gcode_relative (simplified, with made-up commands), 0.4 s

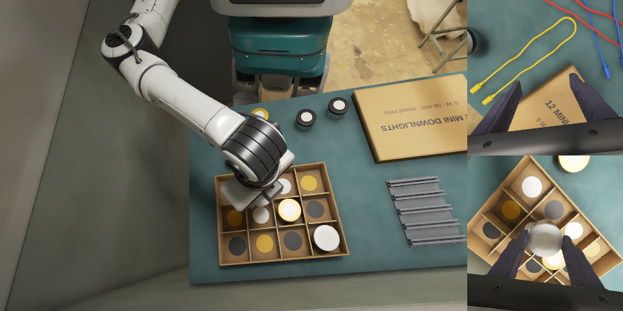R 521 27 928, 0 0 -100, -81 58 0, 56. L 199 630 903, 1 -1 -100, 98 -21 1, 80. Base. Camera 619 59 1425, -33 -21 -92, -21 97 -14

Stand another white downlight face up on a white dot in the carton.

T1 G91 G1 X22.7 Y2.7 Z0.2 A0.1 B0.2 C2.1 S46.7
T2 G91 G1 X-71.5 Y83.5 Z-1.3 A0.0 B0.0 C3.0 S79.8
